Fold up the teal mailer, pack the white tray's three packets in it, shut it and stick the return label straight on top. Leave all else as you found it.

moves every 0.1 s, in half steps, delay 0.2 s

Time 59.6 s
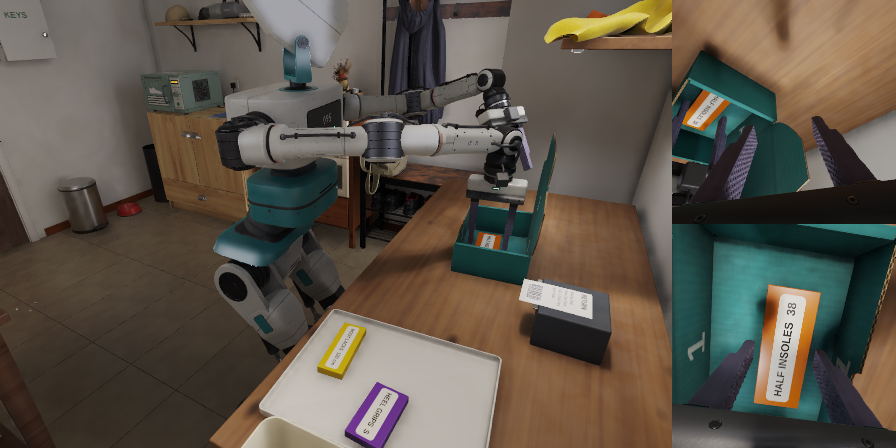C526 R591621469500600500410500543070e520546444 L621590509522583448591501541066e564558600

R447456458e464454416
R428490432e450464392
R413500418501498502500
R400500408
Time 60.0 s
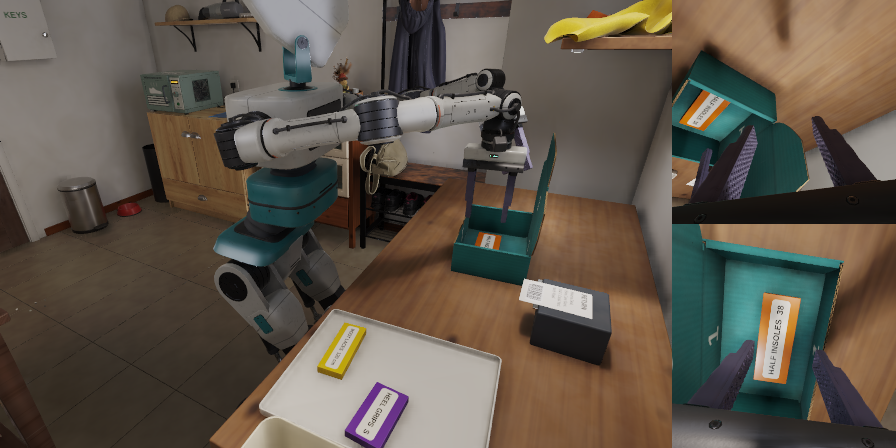C526 R583605463501600500410501543070e513536428 L621590509522583448591501541066e564558600

R394500400e404490385
R391502397500500503497e398492400
R391502397500498503500e392500412
R392500399e385508422
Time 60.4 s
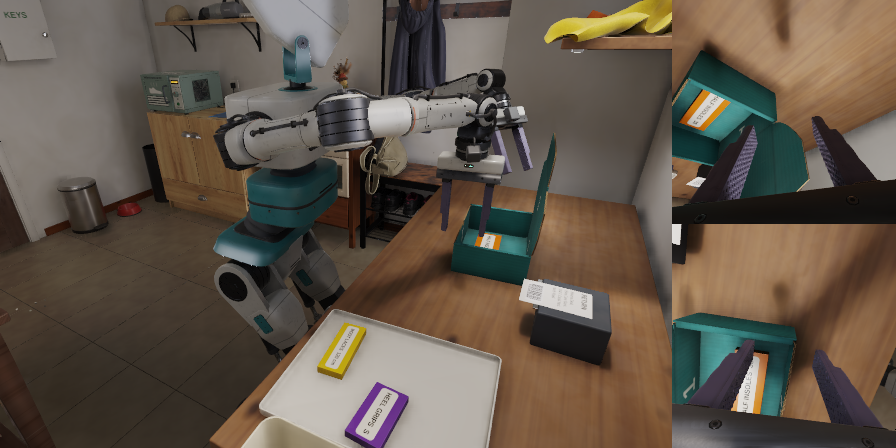C526 R559605440501600500409501542070e492533403 L621590508522583448591501541066e564558600

R392504399e380514434
R392508399e377522447
R392510399500498503500e377526460
R391510397
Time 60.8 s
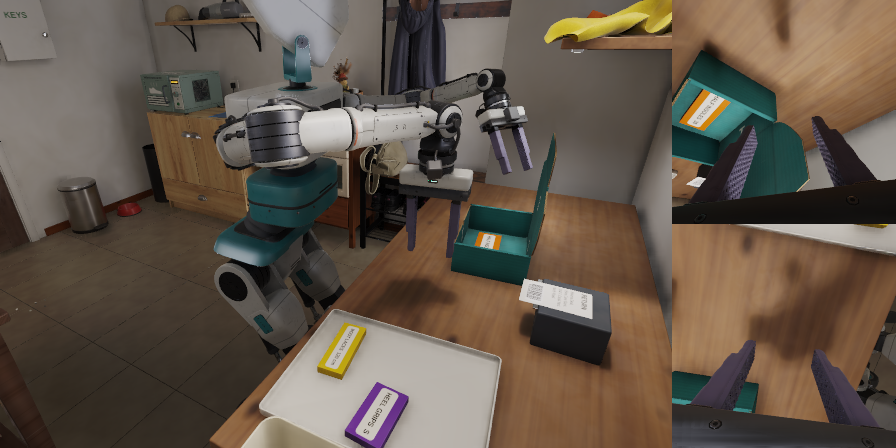C526 R538605421501600500409501542067e465536388 L621590509522583448591501541066e564558600

R394520400
R397534401
R399548404500498503500
R403556409
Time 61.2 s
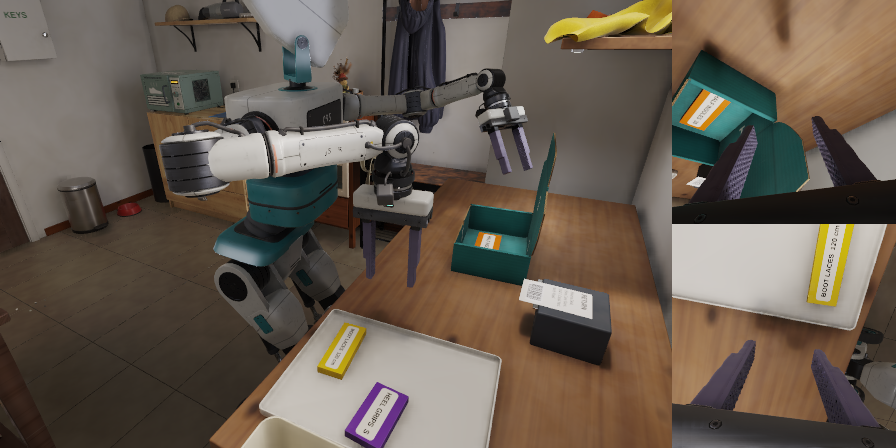C526 R516608399501600500409501541067e438545384 L621590509522583448591501541066e564558600

R431542438
R471518472
R496504495
hold
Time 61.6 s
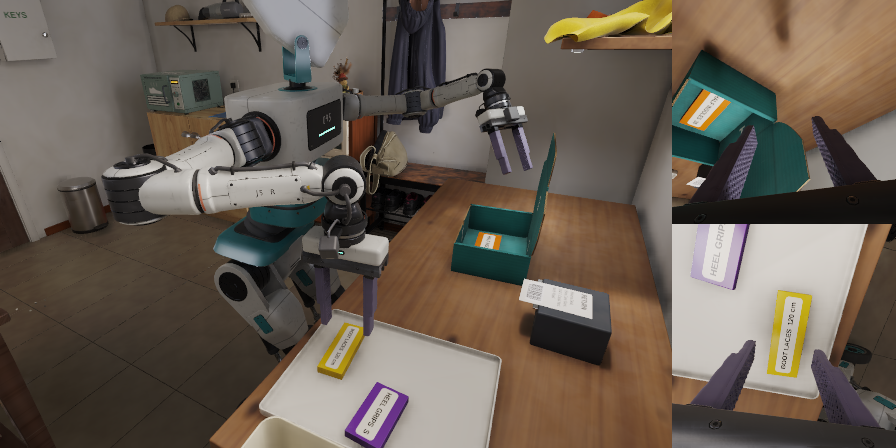C526 R498617383501600501408500540067e423552386 L621590508522583448591501541066e564558600

R500500500
hold
R500510500500500500497
R500538500500500500497
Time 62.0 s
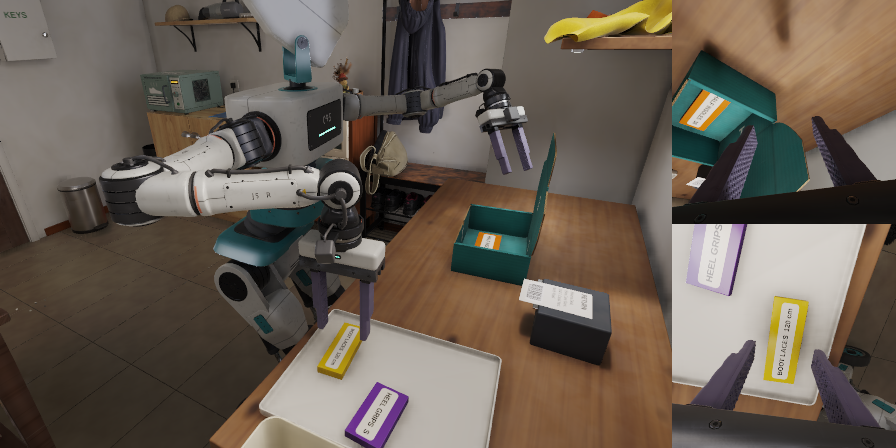C526 R498617383500600500408500540067e423552386 L621590509522583448591501541066e564558600

R497558500
R499550498
R499530498500500500479
R500514500
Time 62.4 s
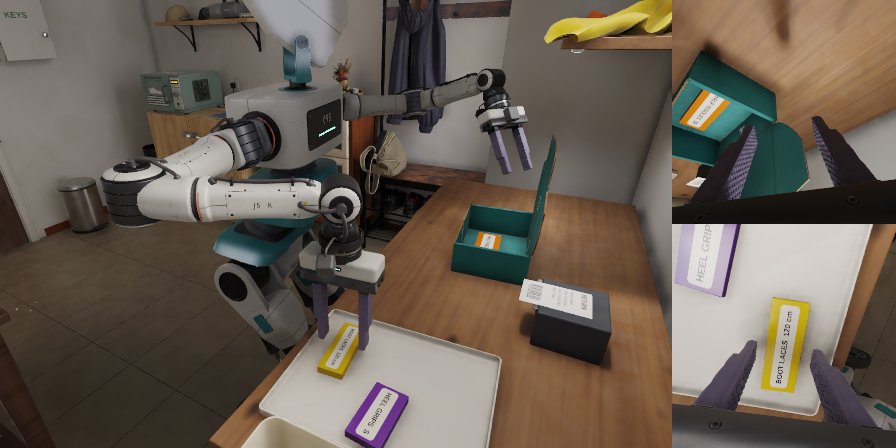C526 R498626383500600500408500540064e423553386 L621590509522583448591501541066e564558600

hold
hold
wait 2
R510462510
R526424523
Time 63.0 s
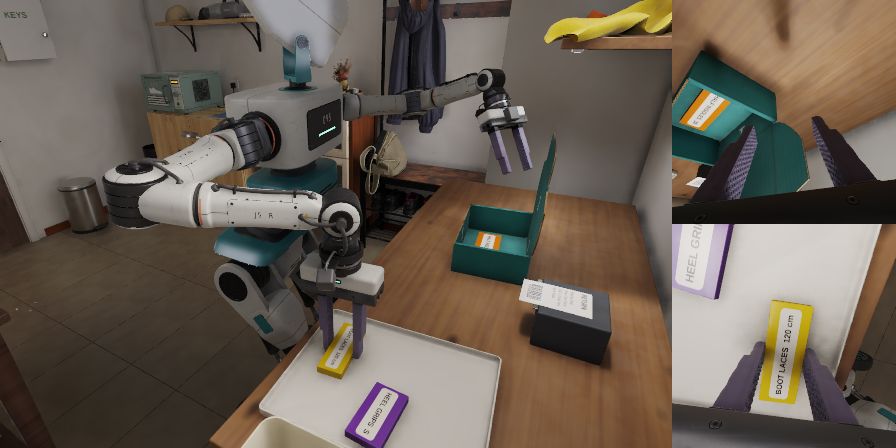C526 R498628382500600500408500540044e423553386 L621590509522583448591501541066e564558600

R554416549e551466490
R578432571e584454487
R590444582e601452492
R592456588500502500500e608452502
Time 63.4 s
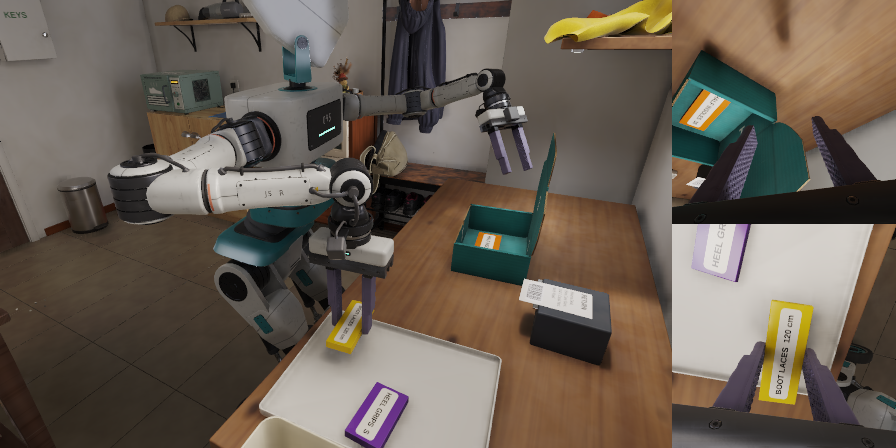C526 R509612392500600500408500540044e434547384 L621590509522583448591501541066e564558600

R596470590e614456512
R599486590e620464523
R600494592e620470533
R600494595502502499500e617476543
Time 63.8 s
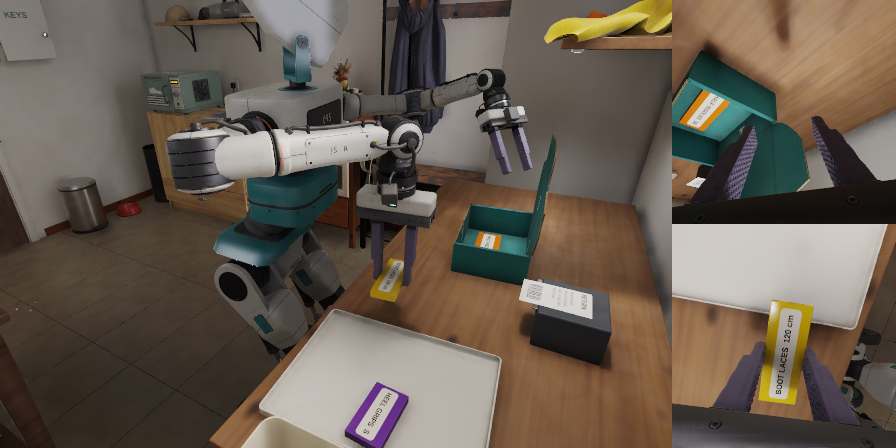C526 R527606410500600499409500541044e460537386 L621590509522583448591501541066e564558600

R601496593e613482553
R600500592
R603502592
R603502592500502497500
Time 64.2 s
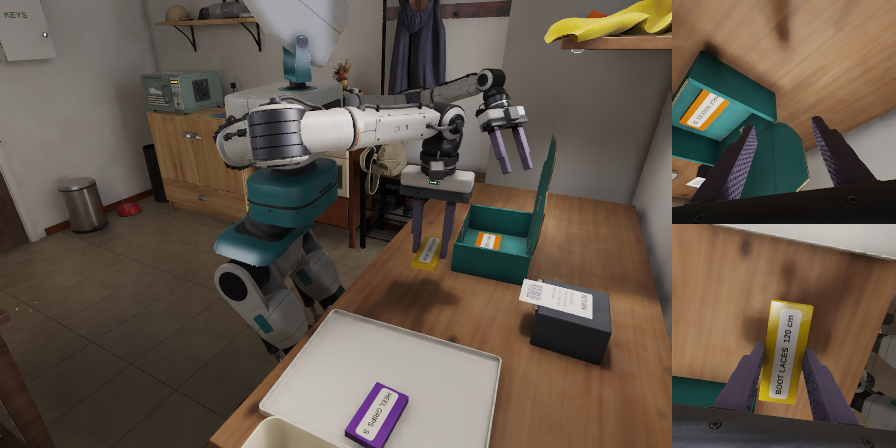C526 R549605430499600500409499542044e486533398 L621590509522583448591501541066e564558600

R602502590e594504594
R602502590e586508606
R596502587e576516613
R591502581e567524621
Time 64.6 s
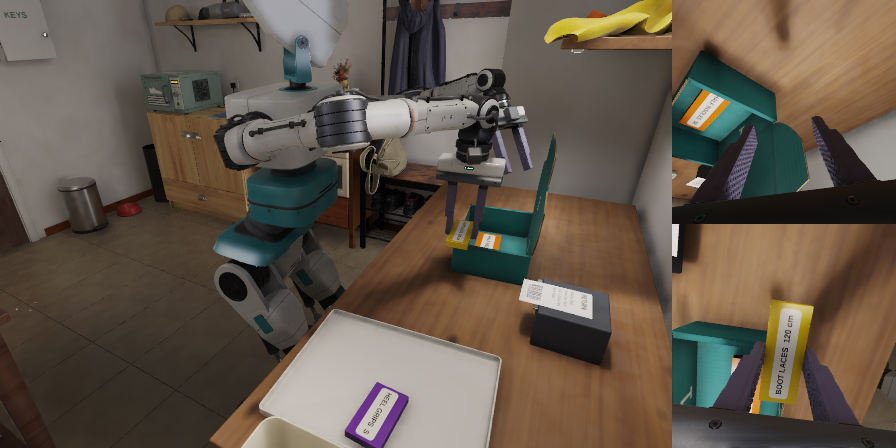C526 R571605451499600500410499543044e508535420 L621590509522583448591501541066e564558600

R562502553e542518589
R525502519
hold
hold
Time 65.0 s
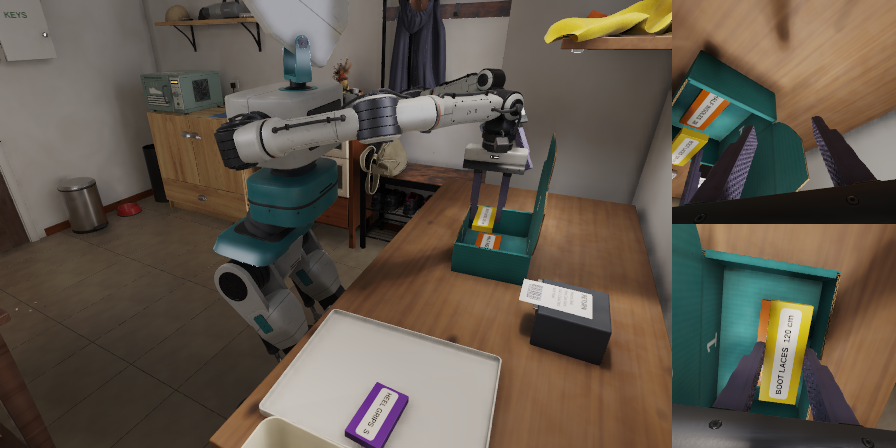C526 R587606466499600500410499543044e517538439 L622590509522583448591501541066e564558600

hold
R502500499
R507510502
R518542514
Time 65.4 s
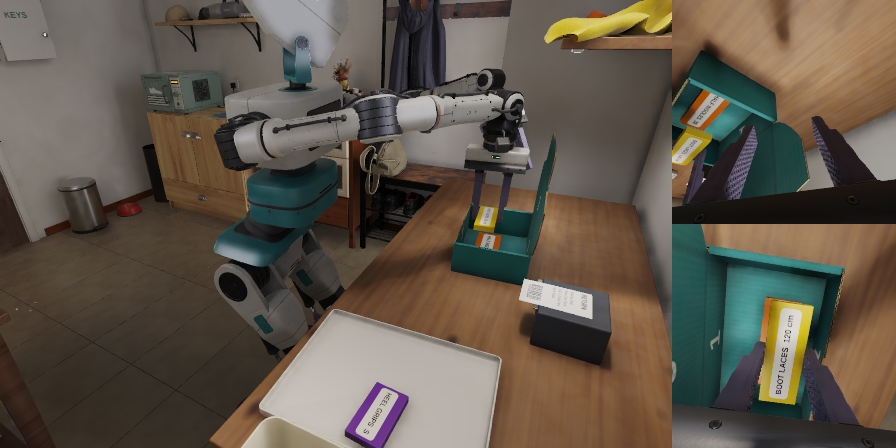C526 R587606465500600500410500543044e517538438 L621590509522583448591501541066e564558600

R524572521
R518576516
R508564507
R502546503
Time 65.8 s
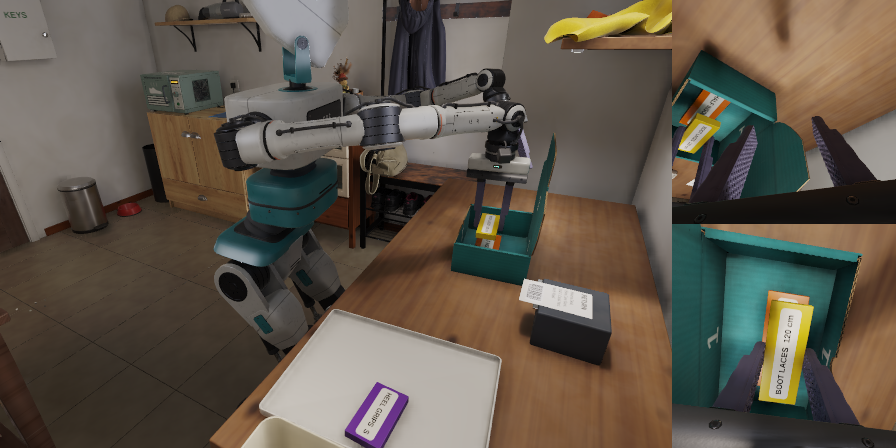C526 R591618468500600500410500543044e520547444 L622590509522583448591501541066e564558600

R501528502
R500510500
R499502498500502500500
hold
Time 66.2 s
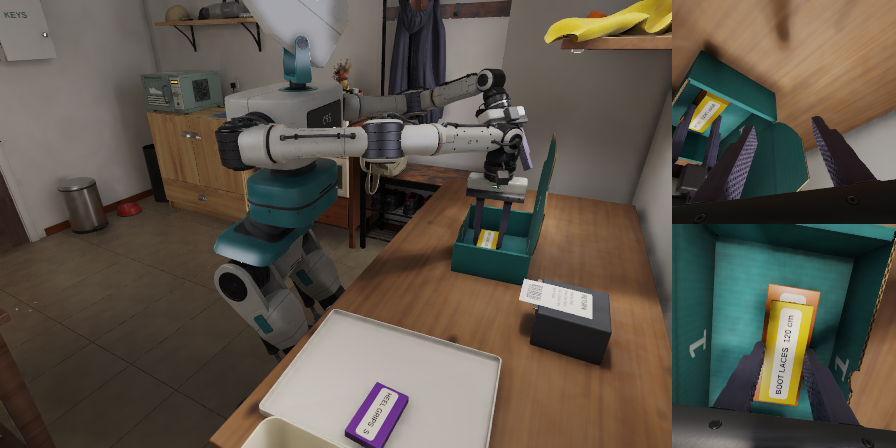C526 R591625469500600500410500543044e520551445 L621590509522583448591501541066e564558600

R500500500
R500500500500500500513
hold
hold
hold
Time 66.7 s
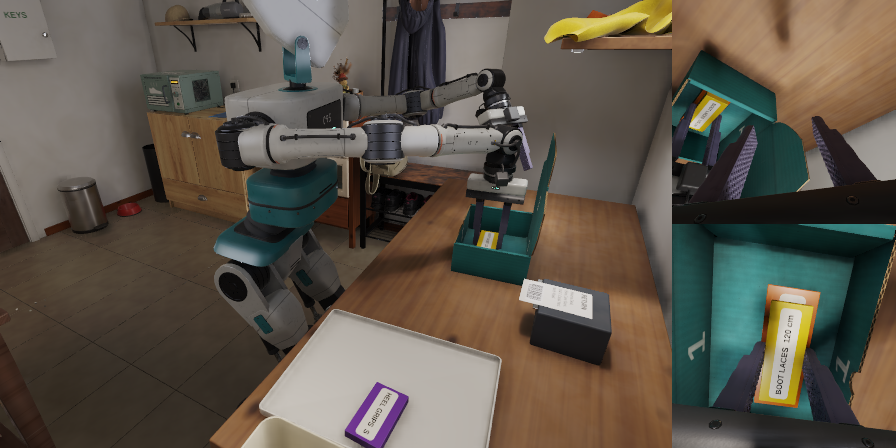C526 R591625469500600500410500543044e520551444 L621590509522583448591501541066e564558600

R500490500
R500464500
R498436501e496458501
R491412505
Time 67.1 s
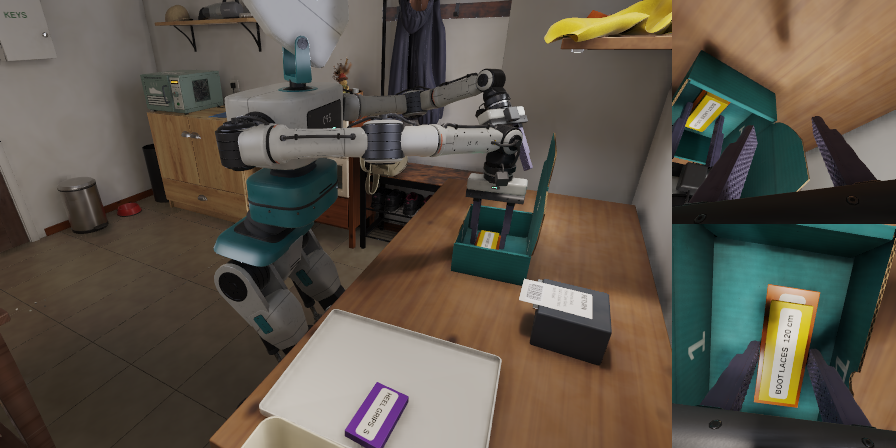C526 R591623469500600500410500543057e520549444 L621590509522583448591501541066e564558600

R478410492500500500503
R455446446
R435484404501502502505e448472378
R427500387501504502500e432480375
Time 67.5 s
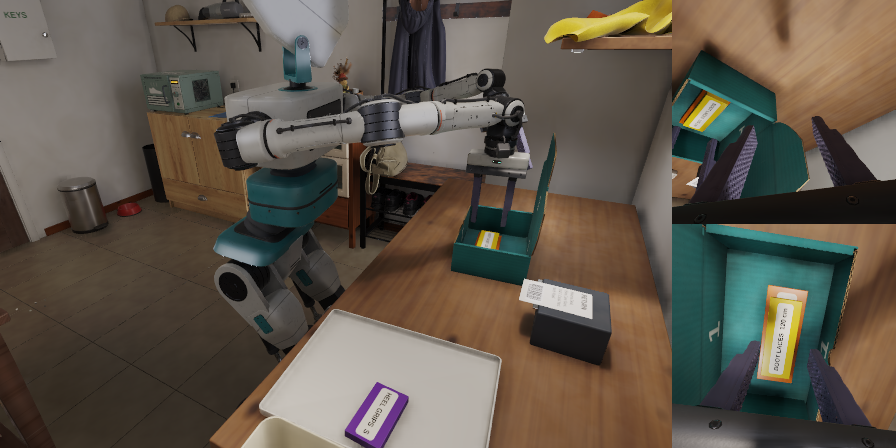C526 R586605464501600499410501543057e516538436 L621590509522583448591501541066e564558600

R425500386501504502504e428486389
R425500386e422494401
R425500386500504503503e419498413
R425500386e418502425
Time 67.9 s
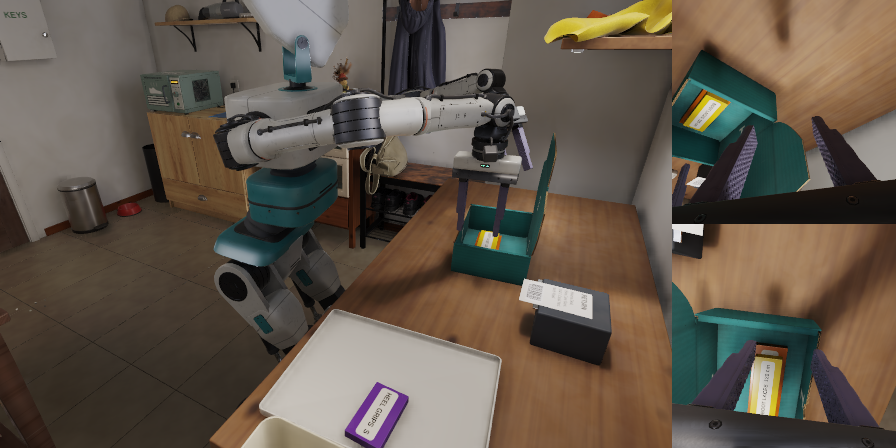C526 R570605440501600500411501545066e500534410 L621590509522583448591501541066e564558600

R427498387500504503503e414506433
R427502387e413510441
R427504387500504500504e412510450
R426504390e414510458
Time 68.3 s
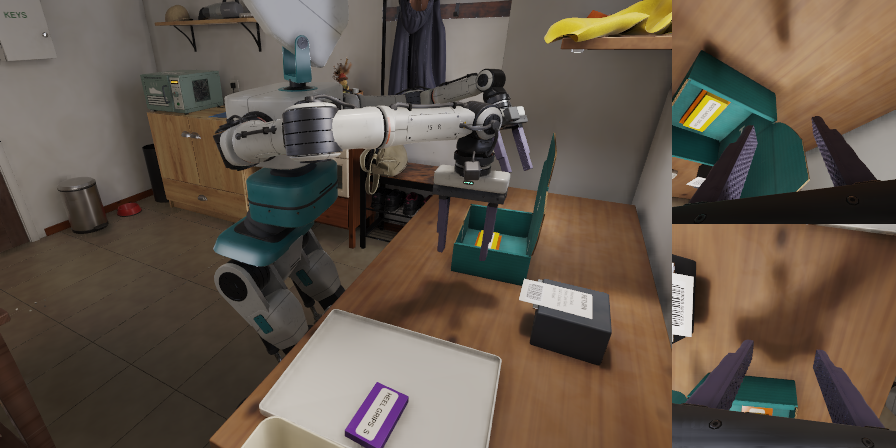C526 R556605418501600500412500548072e481536395 L621590509522583448591501541066e564558600

R426506390498504501504e420514466
R428506389e426516474
R428508389500502503500e428518480
R428512389498504501500e432520485
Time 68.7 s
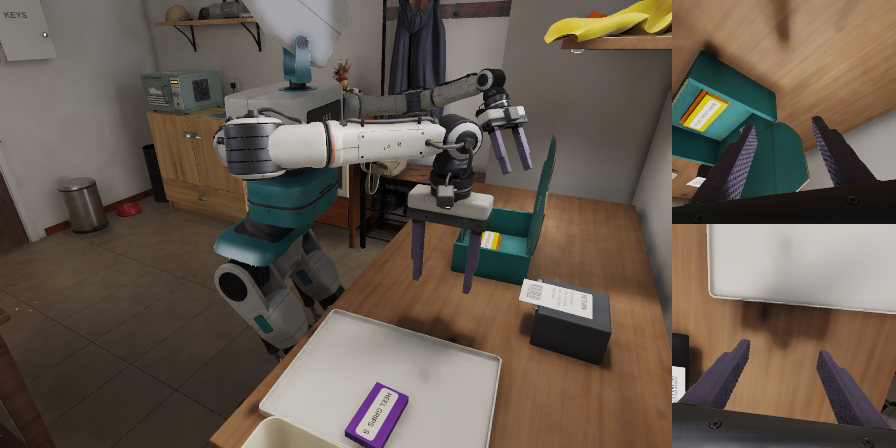C526 R540606393501600500414501550080e462539386 L621590509522583448591501541066e564558600

R429520390e440520489
R430530392500504500500e448520492
R430538392500504500503
R430540392498504501500
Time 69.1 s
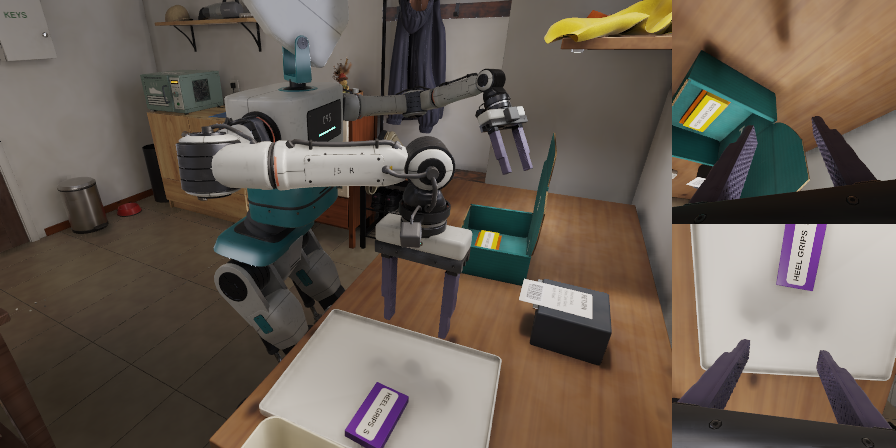C526 R524609369501600500415500552080e448543384 L621590509522583448591501541066e564558600

R440534407
R468520449
hold
R503498500
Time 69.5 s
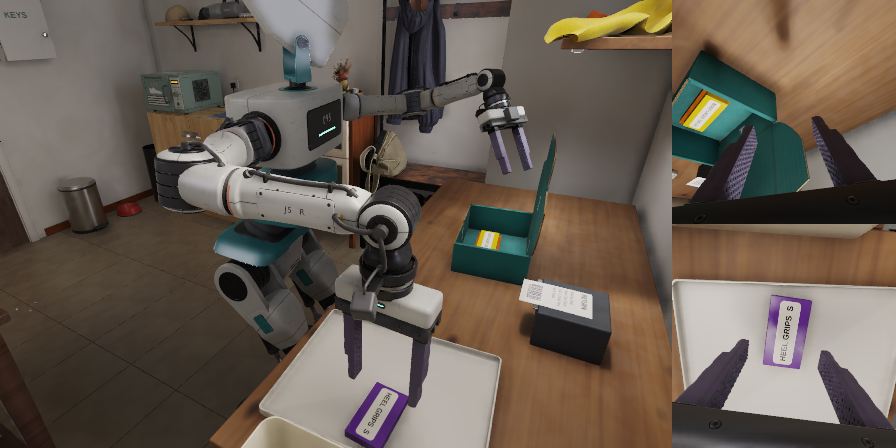C526 R509617347500600501416500554083e444547383 L621590508522583448591501541066e564558600

hold
hold
hold
R502532506500500500491
R504560512
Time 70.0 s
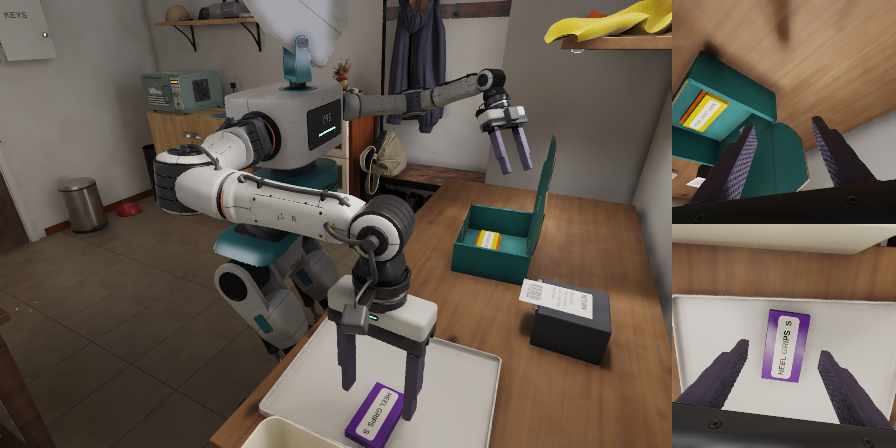C526 R510617347500600500416500554083e444547383 L621590509522583448591501541066e564558600

R502556509
R501534502
R500516500500498500478
hold
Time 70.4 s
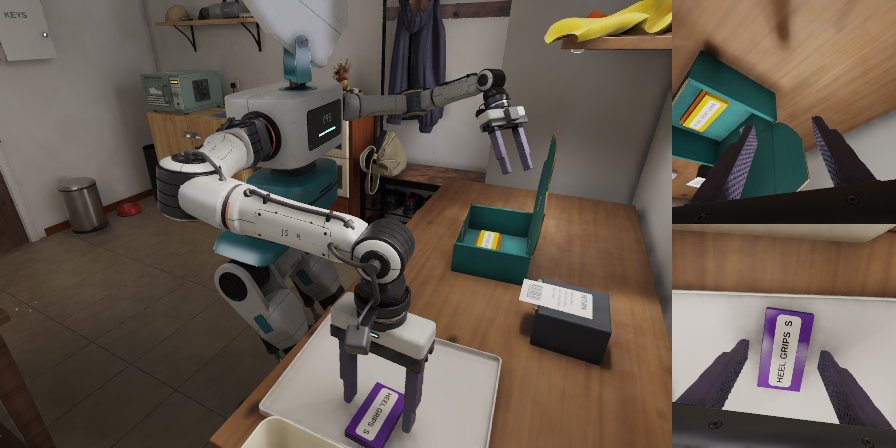C526 R510627349500600500416500554074e444550383 L621590509522583448591501541066e564558600

hold
hold
R500500500500500500497
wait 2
R510462513e501482502
R521424530
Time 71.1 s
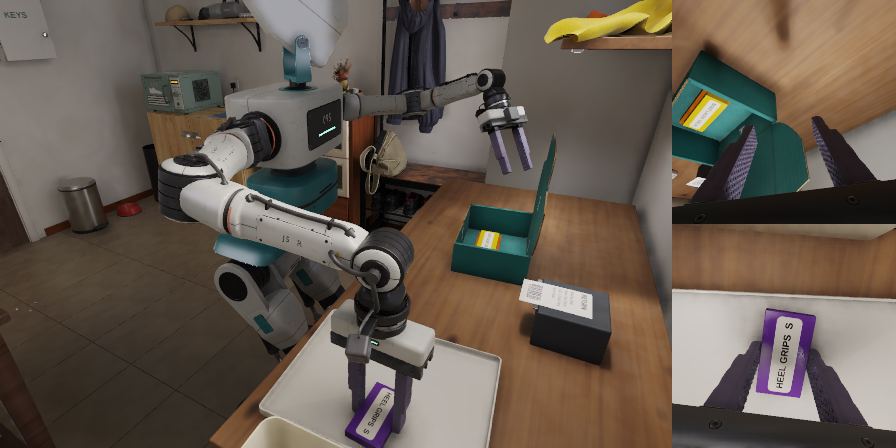C526 R510628349500600500415500553054e444550383 L621590509522583448591501541066e564558600

R542424563500498500500
R561444594
R572454608500498500500
R574456610500496500500e555470508
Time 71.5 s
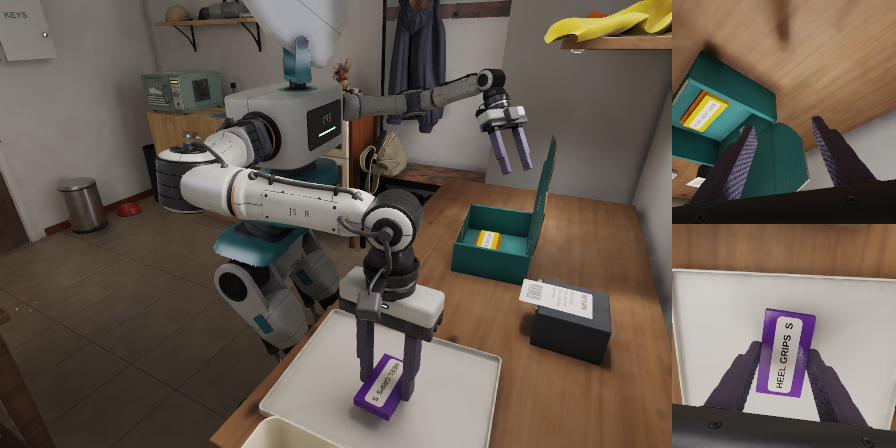C526 R519614362500600500415500553054e447545383 L621590509522583448591501541066e564558600

R572466611e560470511
R573478613502496499500e568474515
R575488614e577480521
R577492615503496500500e583480528
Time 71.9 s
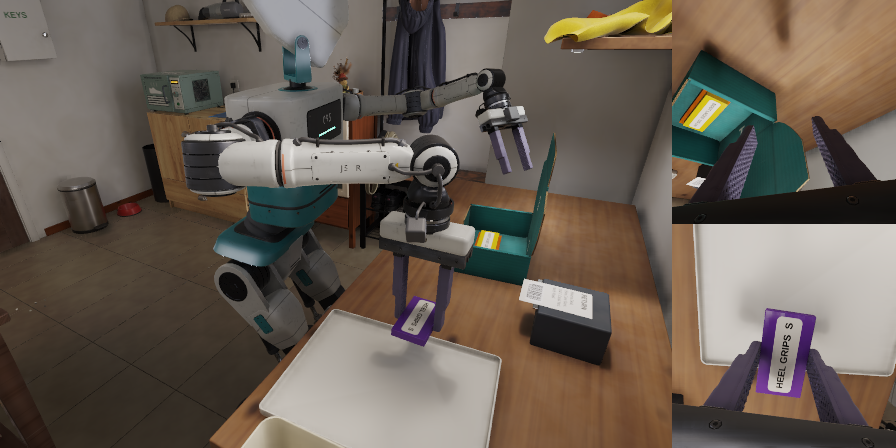C526 R533607383500600499414500551054e460539386 L621590509522583448591501541066e564558600

R577494615
R576494616502496499500
R576498616
R577500615500496500500e589488562
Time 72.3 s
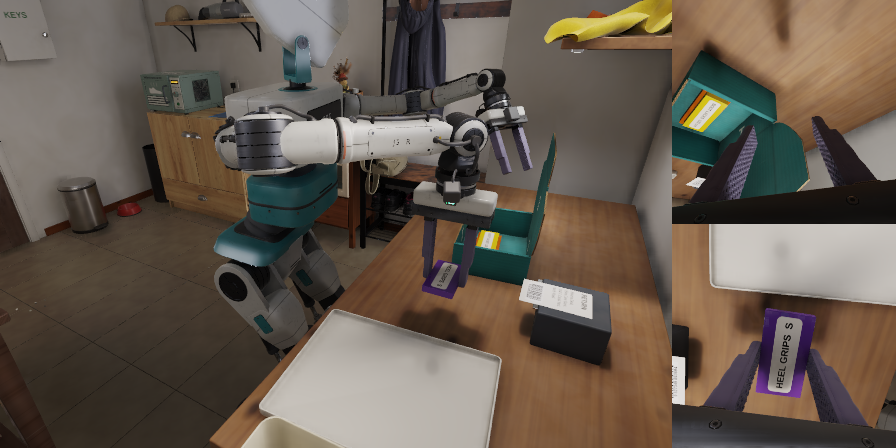C526 R552605412500600500412500548054e479536394 L621590509522583448591501541066e564558600

R577502615500496500500e590490572
R577500615e583496580
R576502616500496497500
R577502615
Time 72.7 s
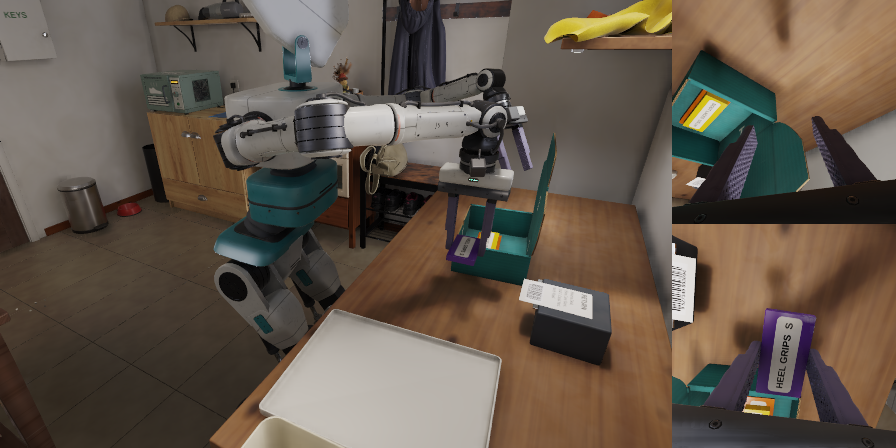C526 R567605434499600500411499546054e500534410 L621590509522583448591501541066e564558600

R577502615502496499500
R571502607e561518620
R543502565e535508580
R513500520
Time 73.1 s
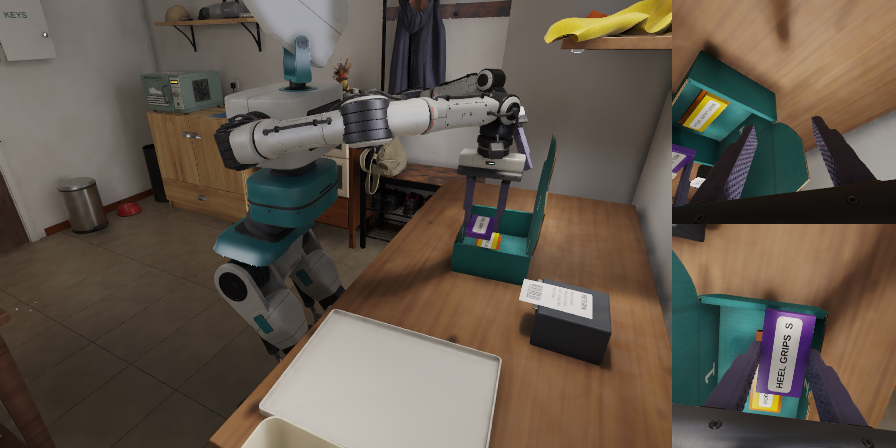C526 R585605463499600501410499544054e516538435 L622590509522583448591501541066e564558600

R502500496
hold
hold
R517544512
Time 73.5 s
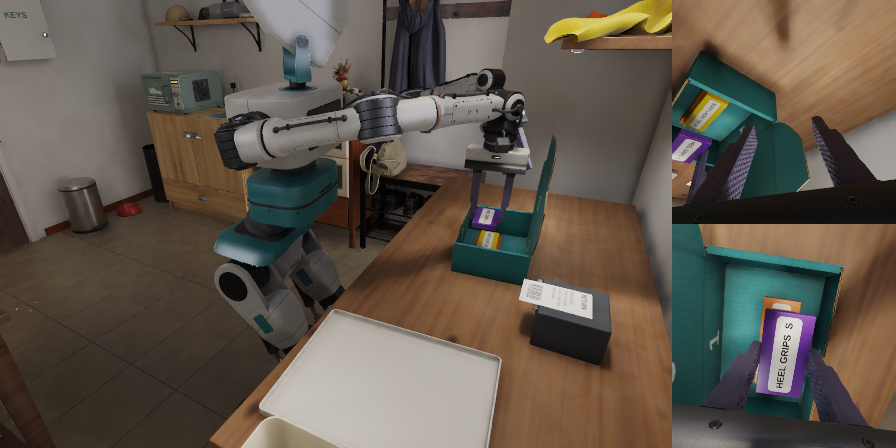C526 R587606465500600500410500544054e517538438 L621590508522583448591501541066e564558600

R529584523
R522580521
R508550507
R502522499
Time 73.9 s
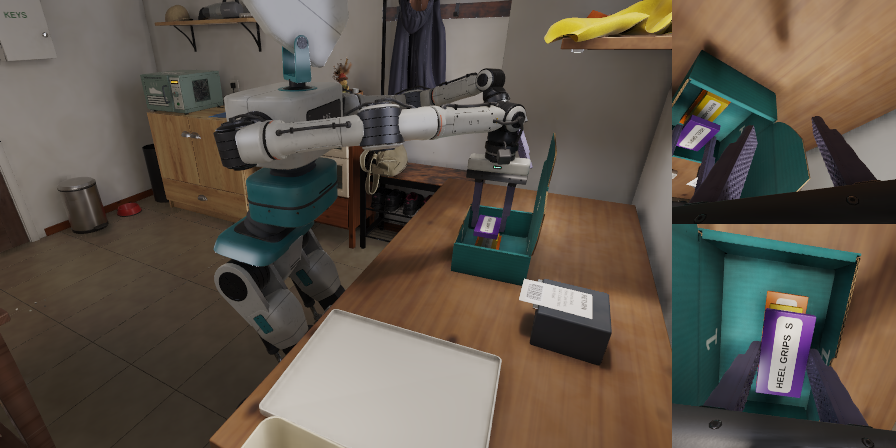C526 R591619469499600501410499543054e520547445 L622590509522583448591501541066e564558600

R500508500
hold
hold
R502498499500500500512
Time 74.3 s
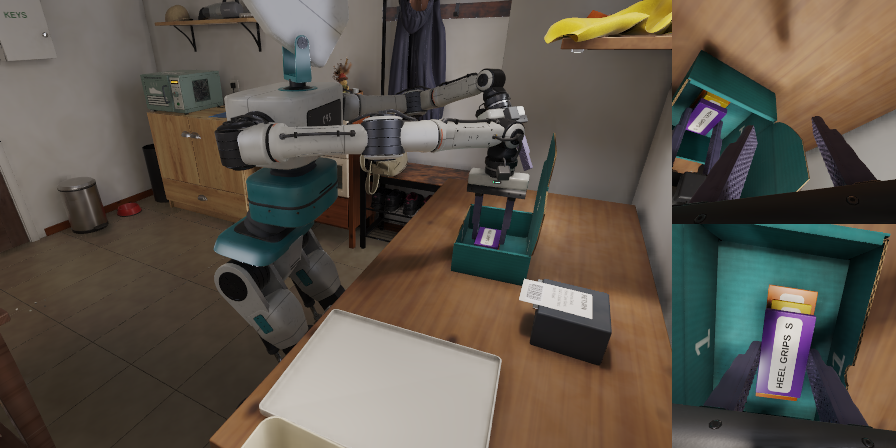C526 R591622469500600500410500543054e520549445 L621590509522583448591501541066e564558600

hold
hold
R498500501
hold
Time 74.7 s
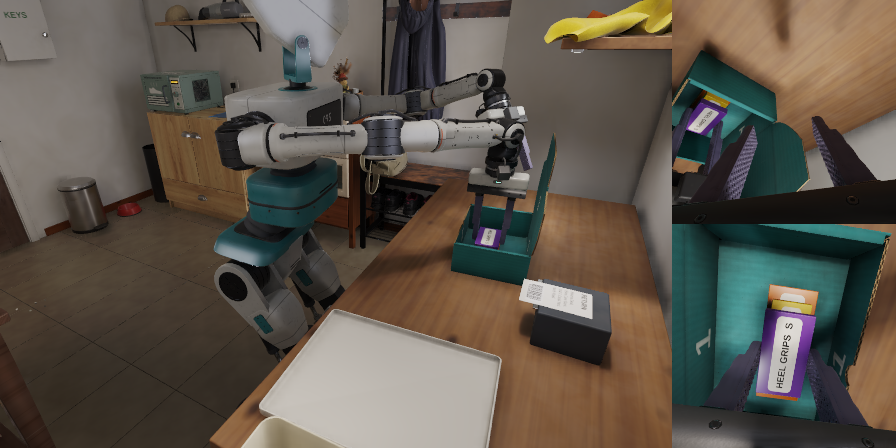C526 R591621469500600500410500544054e520549445 L621590509522583448591501541066e564558600

hold
R502496499 L503500495
R500476500 L515500470500502500500
R498450501 L526500449
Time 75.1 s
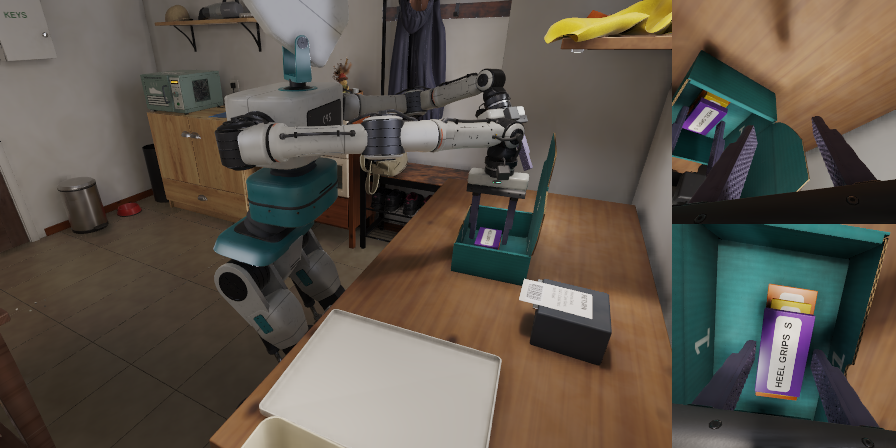C526 R591621469500600500410500543066e520549445 L622590508522583448591501541066e564558600

R493430501e493454498 L520500461
R487426503500504500500e489452489 L507500487500500500500
R481450492503530498500e485466461
R480482478508560494500e475474433 L500500500
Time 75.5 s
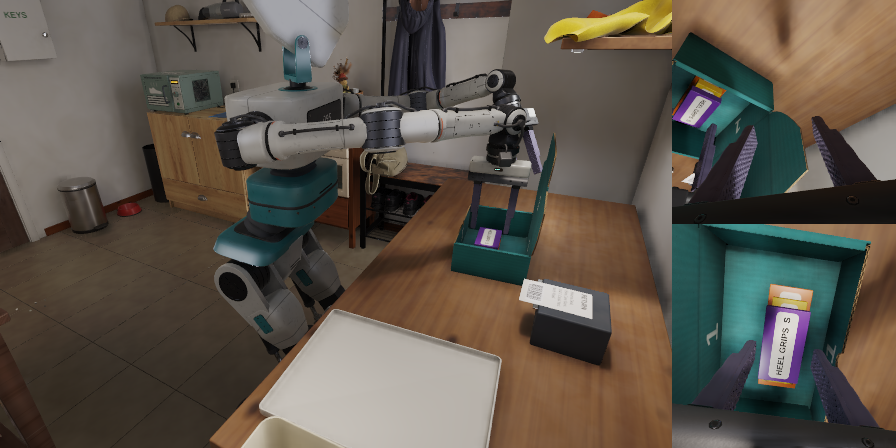C526 R591610469500600500410500544066e519540444 L626590501521583448592502540066e567558592

R481496466509572493500
R481496466511574494503
R482496468511574494500
R482498468511574494500
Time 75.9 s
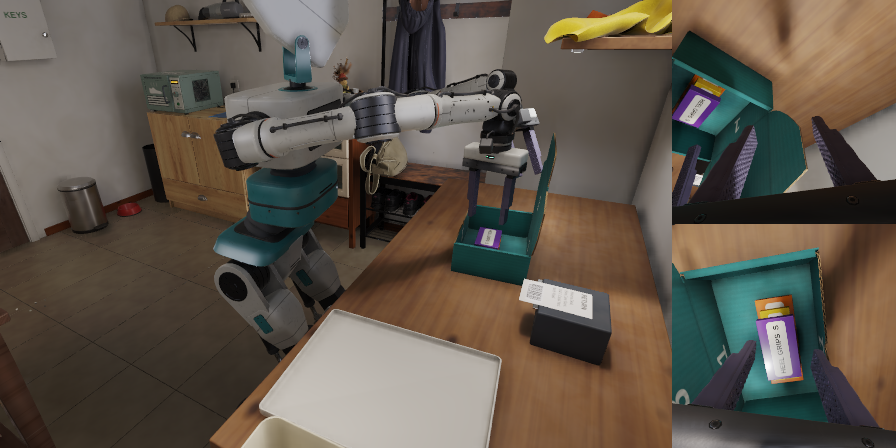C526 R586605463507600505443500582066e513536429 L625590501521583448592502540066e567558592

R481496466509576493500e464478452
R481494466508576494500e463474460 Le498492501
R481496466509574495500e464476464
R483498465511574494500
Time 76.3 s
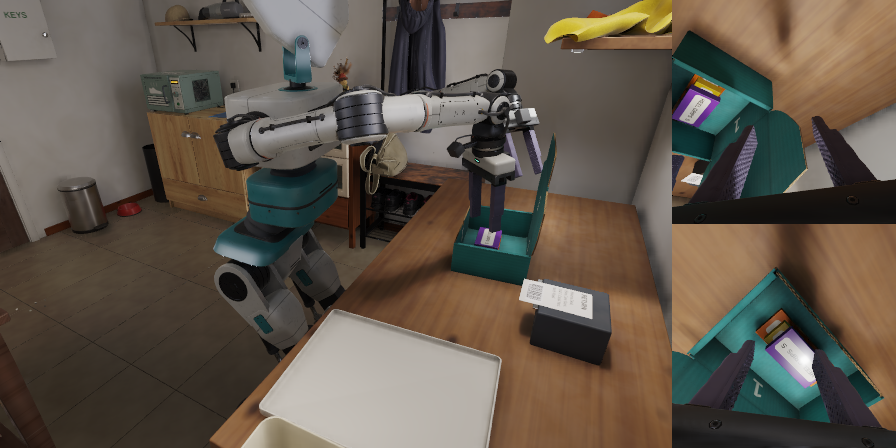C526 R582604456516599505496495600069e505531417 L625590501521583448592502540066e567557592

R483496465509574493500
R480496465509574493500
R482496464511574494500e468478479
R483494462509564493500
